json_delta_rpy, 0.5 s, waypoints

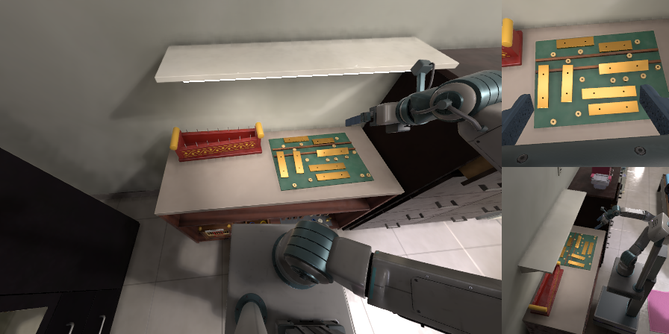R 402 -205 436, 64 6 -76, 12 -99 1, 110. Base. Camera -5 150 775, 57 0 -82, 1 -100 0

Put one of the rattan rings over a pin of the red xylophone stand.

{"arm": {"position": {"x": -0.1, "y": 0.0, "z": 0.0}, "rotation": {"roll": 0.0, "pitch": 0.0, "yaw": -0.5}}, "base": {"forward": 18.4, "left": 0.7, "turn_left": 4.8}}
